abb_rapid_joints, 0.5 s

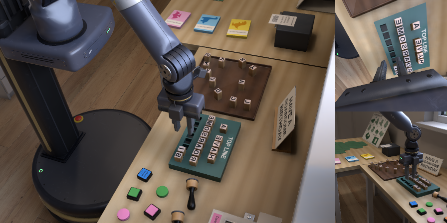R joints 23 60 72 0 48 68, 553 -203 77, 1 0 -100, 100 -2 1, 28. Torso joints 547. Base. Camera 850 -839 869, -33 62 -72, 92 37 -10
MoveAbsJ [22.6,60.4,71.6,0.5,47.6,68.2], vmax, fine, tool0;
g_MoveTo 27.8;
Set_torso [547.4];
Set_base [0.0,0.0,0.0];

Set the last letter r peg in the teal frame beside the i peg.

MoveAbsJ [6.5,54.5,85.6,0.3,39.4,87.2], vmax, fine, tool0;
g_MoveTo 28.4;
Set_base [-0.1,0.0,0.0];
